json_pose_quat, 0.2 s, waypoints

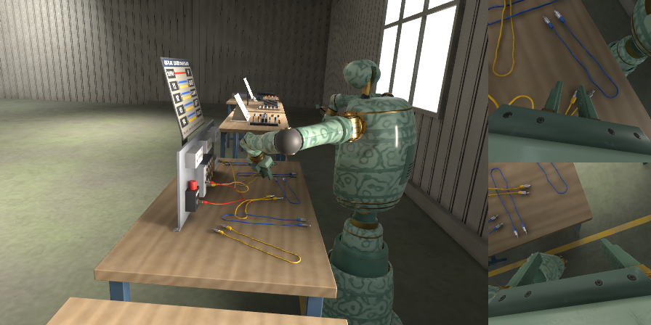R 387 -324 1068, 38 15 -91, 38 -93 1, 110. L 384 272 955, -8 -58 -81, -99 14 0, 28. Base. Camera -351 1580 1429, 53 -81 -27, -83 -56 4
{"right": {"position": [0.387, -0.324, 1.068], "rotation": [0.038, -0.960, -0.188, -0.206], "gripper": 0.110}, "left": {"position": [0.384, 0.272, 0.955], "rotation": [0.230, 0.624, -0.719, 0.202], "gripper": 0.028}, "base": [0.000, 0.000, 0.000]}

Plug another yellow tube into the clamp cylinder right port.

{"left": {"position": [0.369, 0.278, 0.939], "rotation": [0.251, 0.566, -0.764, 0.184]}}
